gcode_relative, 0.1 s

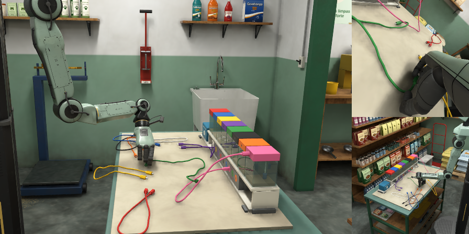R 475 -35 13, 0 0 -100, -20 -98 0, 27, tips 22 24 129, 22 89 130, 7 52 89, -14 48 80. Base. Camera 31 -1440 595, 37 90 -24, 93 -37 2

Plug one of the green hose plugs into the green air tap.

G91 G1 X0.4 Y0.1 Z3.5 A0.0 B0.0 C0.0 S26.5
